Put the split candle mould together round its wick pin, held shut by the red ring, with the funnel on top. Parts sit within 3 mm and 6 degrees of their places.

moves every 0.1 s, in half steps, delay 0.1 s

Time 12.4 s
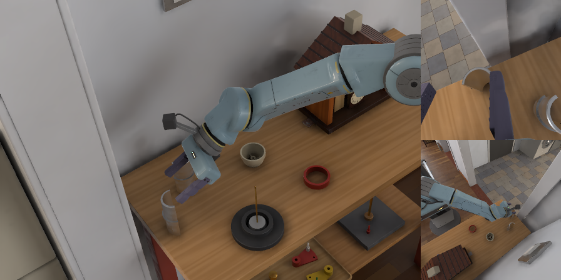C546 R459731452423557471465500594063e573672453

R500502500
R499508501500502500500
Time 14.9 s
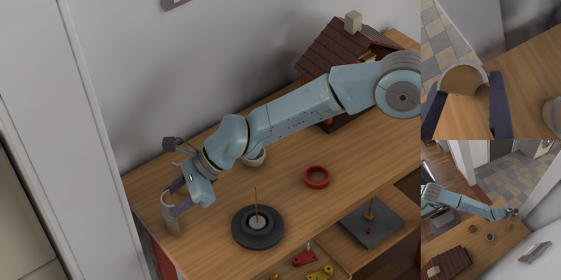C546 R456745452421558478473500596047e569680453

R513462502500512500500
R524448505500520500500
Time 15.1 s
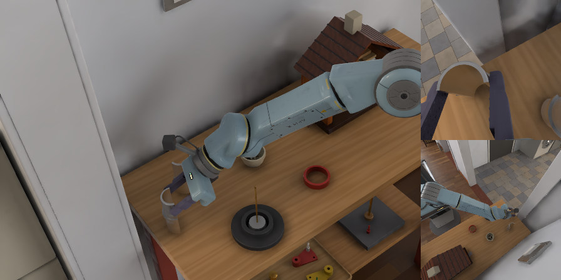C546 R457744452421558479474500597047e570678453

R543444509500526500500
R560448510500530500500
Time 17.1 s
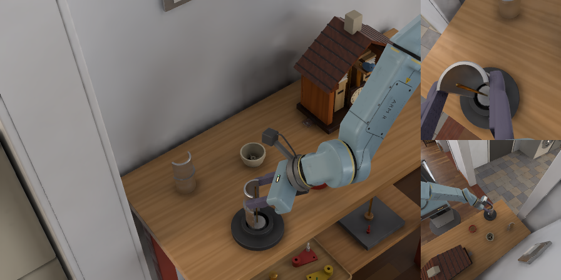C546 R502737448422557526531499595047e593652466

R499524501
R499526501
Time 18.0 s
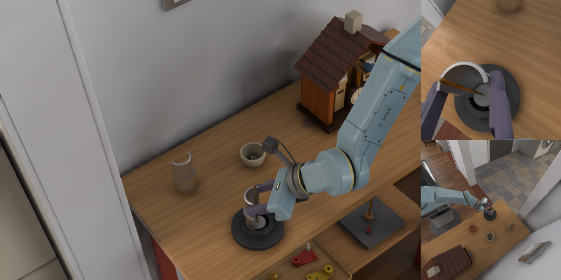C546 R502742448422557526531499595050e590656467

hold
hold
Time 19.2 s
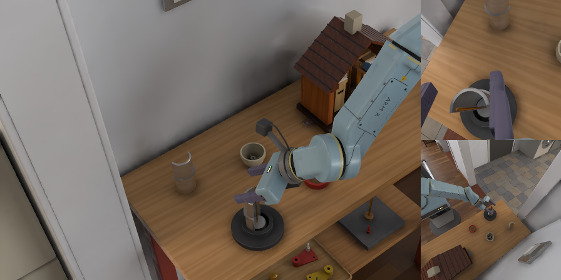C546 R498731453426557536543499590061e592650461

R428502563500532500503e454550491
R426514564500532500500e445564490
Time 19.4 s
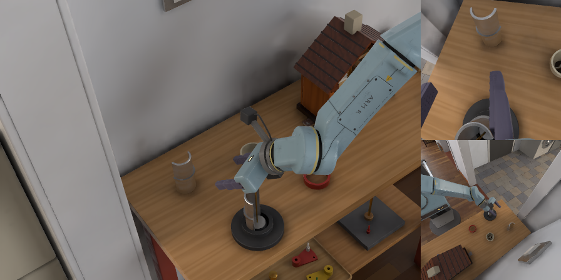C546 R491729460431557544554500584061e588652459

R428514560500530500500
R435512556500526500500
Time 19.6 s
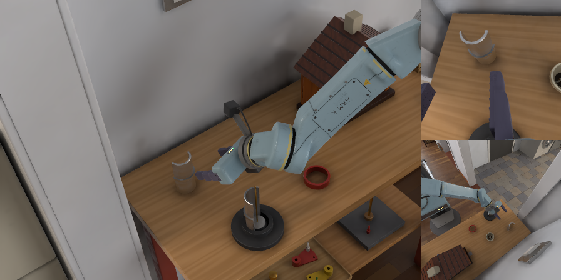C546 R483730467436557552563500577064e583659458

R448512547500522500500
R465508532500516500500
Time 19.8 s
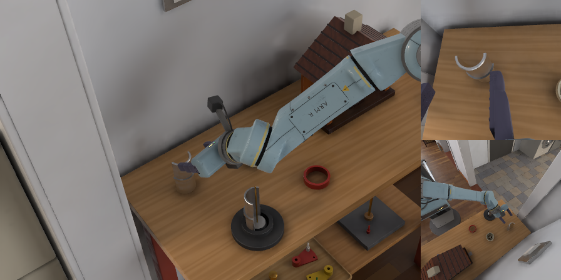C546 R475731473442557558571500570064e577666456

R478506520501508501500
R490502509501504501500
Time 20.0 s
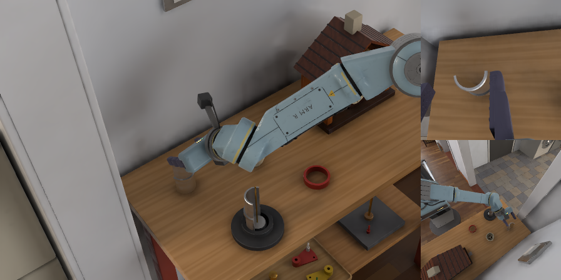C546 R471732477446558562575500566064e574672455

hold
hold
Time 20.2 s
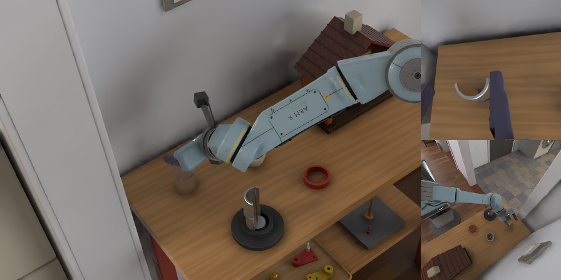C546 R470733478447557563577500564064e572674454

hold
R496510501
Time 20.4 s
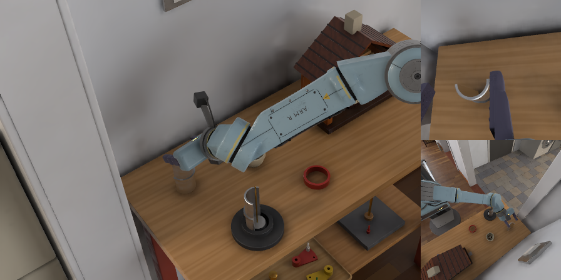C546 R470733478447557563577500564064e572674454

R491520505500498500495
R485534508
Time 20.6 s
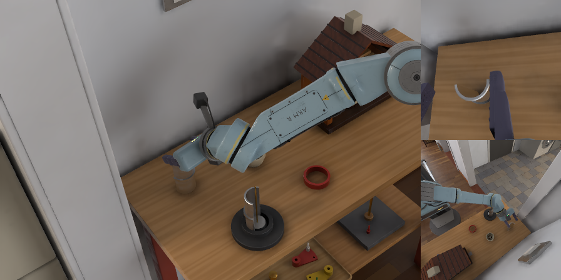C546 R469734478447557563576500564064e572674454

R484538509500500500494
R487538504
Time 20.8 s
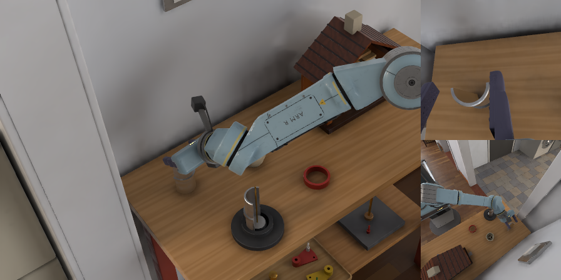C546 R468738479447557563576500565057e571677454

R493526501
R499512501
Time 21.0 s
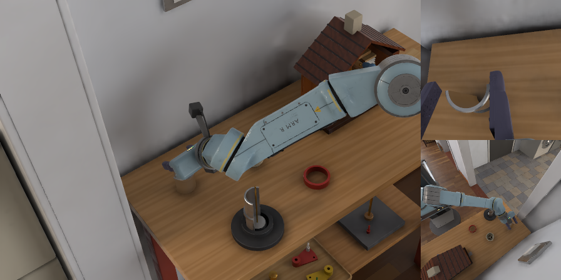C546 R467742479447557563576500565056e569681454

R500504500
hold
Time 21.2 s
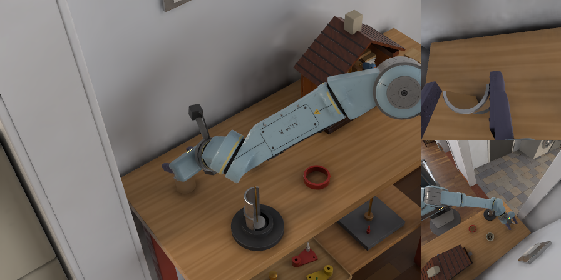C546 R466743480447557563576500565056e569682454

R500500500500500500494
hold
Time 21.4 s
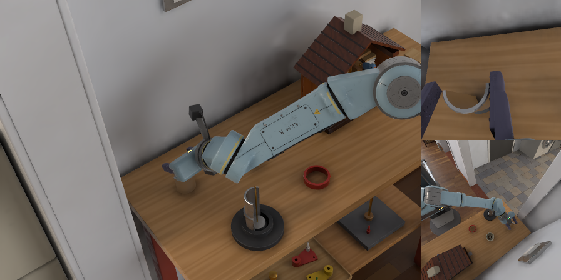C546 R466743479447557563576500565056e569682454

hold
hold
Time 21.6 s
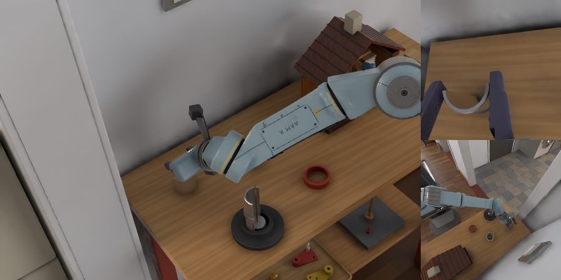C546 R466743480447557563576500565050e569682454

R500500500500500500495
hold
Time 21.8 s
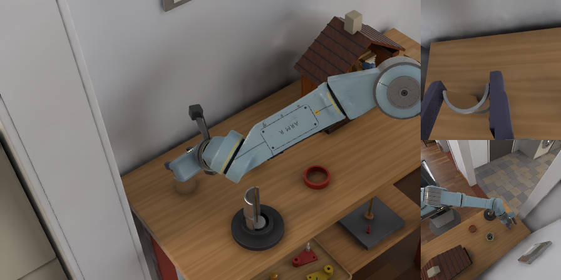C546 R466743480447557563576500565048e569682454

hold
hold
R500490500500498500500
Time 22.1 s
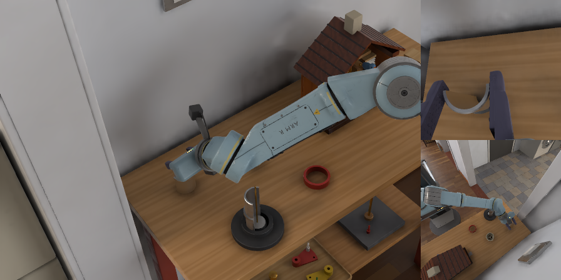C546 R466743480447557563576500565048e569682454

R503476500500496500500
R513454499500492500500
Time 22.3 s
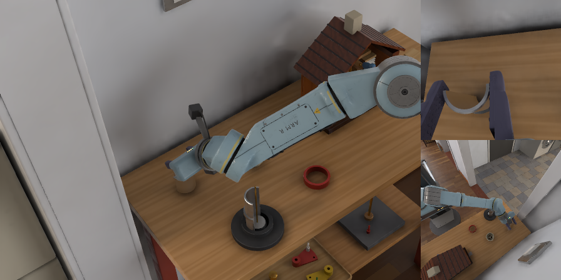C546 R466741480446557562575500566047e569682454

R526440496500488500500
R550446490500484500500e552420531
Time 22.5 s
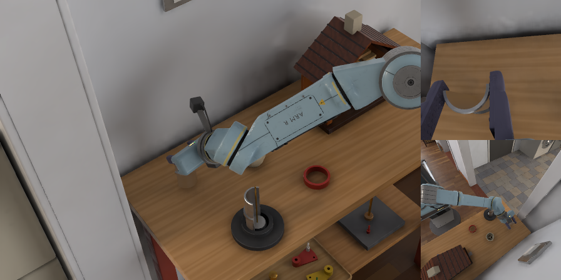C546 R468736479444557560573500568047e571678455

R573462485500480500500e566414537
R590476480500476500500
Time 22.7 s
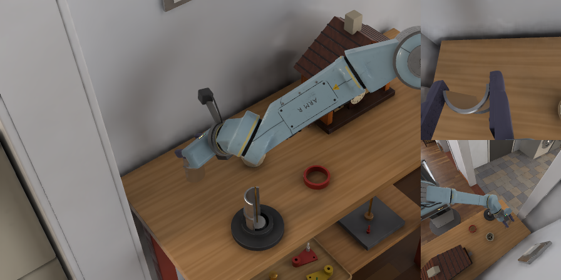C546 R474731478440557556568500573047e576669458

R597486476500476500500
R599490475500476500500
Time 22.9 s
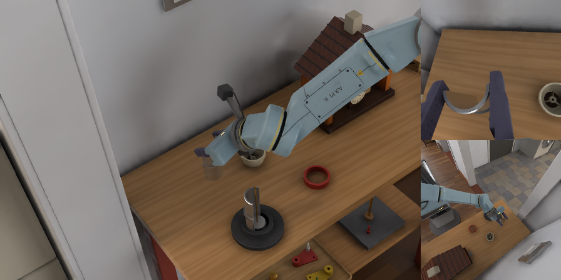C546 R485728476435557551561500579047e584660462

R600490476499476499500
R599492472499476499500e578448529
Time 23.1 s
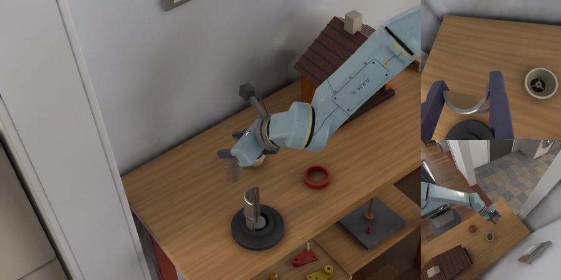C546 R495727473431557545554499584047e592652464

R595494465500476500500
R573498447500476500500
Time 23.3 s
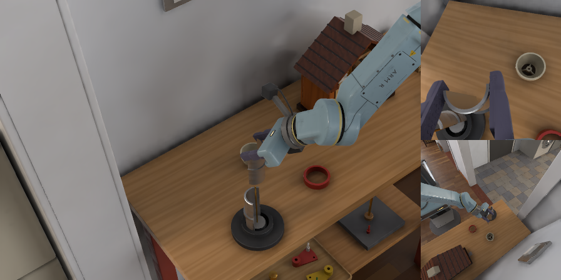C546 R506726469427557538546500589047e601646467

R546502426500478500500
R512508418500484500500
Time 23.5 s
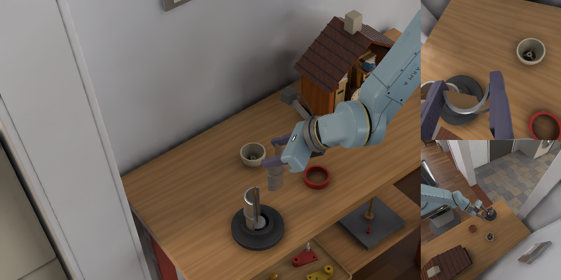C546 R513726463424557532538499593047e607642469

R488512422500490500500
R465518440499492499500
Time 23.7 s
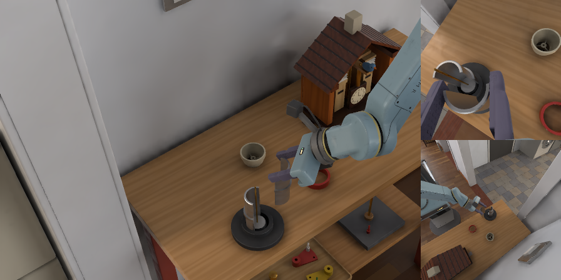C546 R514727454422557528533499594047e607641467

R452522465499494499500
R457520488
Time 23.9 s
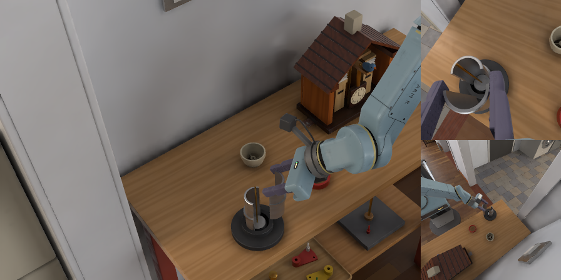C546 R510729449422557525530499595047e602643465

R469514499
R484504504
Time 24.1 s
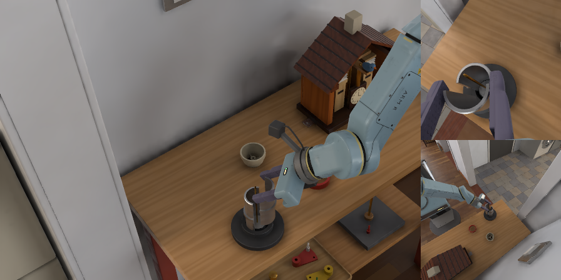C546 R505731448422557525530499595047e598646464

R494500503
hold
